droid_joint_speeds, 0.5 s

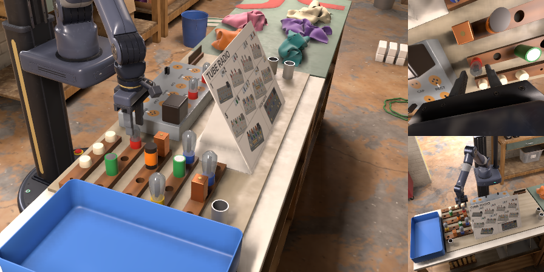R joints 34 50 71 1 59 -41, 502 -295 98, 0 2 -100, 11 -99 -2, 44. Torso joints 513. Base. Camera 1097 -1101 750, -36 74 -57, 89 46 4

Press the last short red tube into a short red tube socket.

[0.00, 0.15, 0.02, 0.00, -0.17, -0.01, 0.60, 0.000, 0.000, 0.000, 0.000]
